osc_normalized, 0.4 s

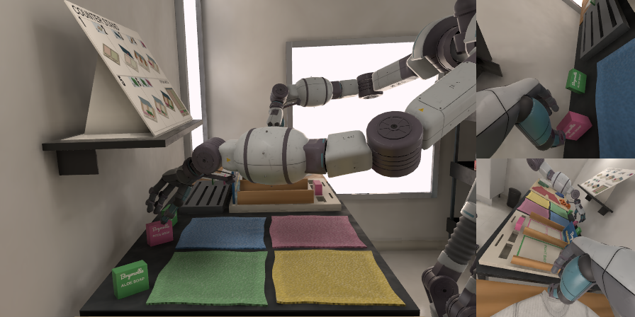R 644 -487 178, 1 -1 -100, 34 94 0, 25, tips 21 35 153, 30 81 155, 6 81 155. L 1007 213 90, 50 18 -85, -60 78 -19, 46, tips 21 -25 153, 29 -91 155, 6 -91 155. Base. Camera 703 1246 434, 7 -98 -18, -100 -6 -4

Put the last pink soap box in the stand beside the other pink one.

[0.000, 0.000, 0.000, 0.000, 0.000, 0.000, 0.58, 0.000, 0.000, 0.000, 0.000, 0.000, 0.000, 0.000, 0.000, 0.000, -0.003, 0.002, -0.027, 0.000, 0.000, 0.000, 0.22, 0.000, 0.000, 0.000, 0.000, 0.000, 0.000, 0.000, 0.000, 0.000, 0.000, 0.000, 0.000]
